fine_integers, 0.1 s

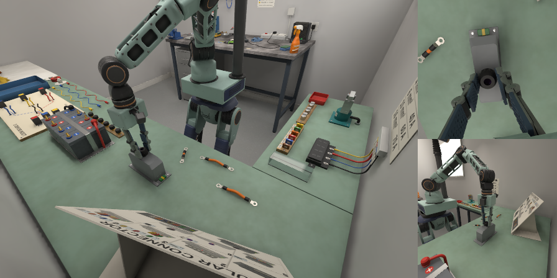R 534 111 964, -1 1 -100, 99 14 -1, 32. Base. Camera 779 624 1406, -60 -50 -62, -61 79 -4
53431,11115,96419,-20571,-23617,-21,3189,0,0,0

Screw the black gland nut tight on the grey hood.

53531,11114,96219,-25434,-18271,136,2382,-12,12,-1
